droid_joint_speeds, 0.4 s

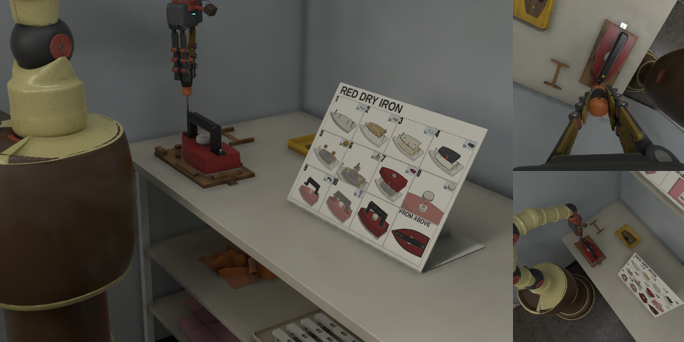R joints -11 -5 34 107 0 44 -97, 468 81 238, 0 -1 -100, -95 -31 0, 31. Torso joints 252. Base. Camera -667 -1412 701, 63 68 -37, 74 -68 1

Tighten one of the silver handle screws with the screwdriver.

[-0.01, -0.01, 0.00, 0.01, -0.01, -0.01, 2.22, 0.84, 0.000, 0.000, 0.000, 0.000]
